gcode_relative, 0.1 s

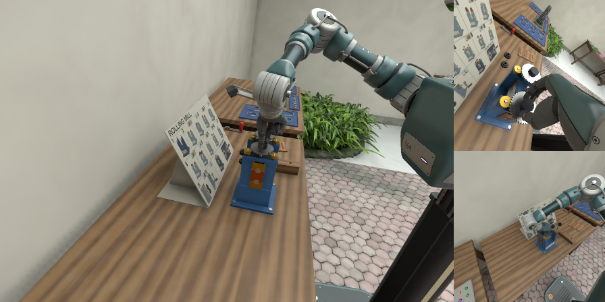R 481 -79 1011, 1 0 -100, -23 -97 0, 22, tips 15 30 124, 24 66 125, 7 67 125, -10 42 56, -22 42 51. Base. Camera 533 618 1362, 7 -87 -49, -99 -12 8

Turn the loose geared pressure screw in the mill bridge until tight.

G91 G1 X-0.1 Y-0.1 Z-0.5 A-0.1 B0.2 C-10.5 S6.1
